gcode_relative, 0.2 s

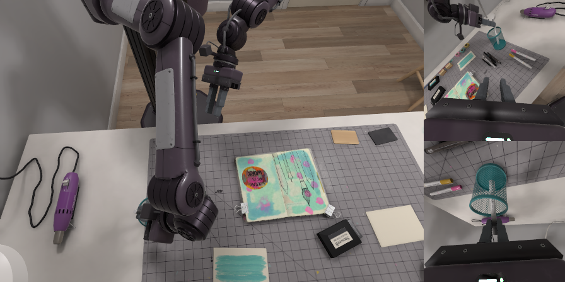R 460 -519 131, -62 -31 -72, 54 -84 -10, 10. L 413 -194 178, 31 -72 -62, -89 2 -46, 25. Camera 656 -494 718, -30 36 -88, 76 65 1

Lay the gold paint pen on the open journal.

T1 G91 G1 X0.7 Y0.2 Z-9.7 A0.0 B0.0 C0.0 S0.0
T2 G91 G1 X-13.1 Y-18.4 Z-13.0 A-1.9 B4.2 C6.2 S25.0
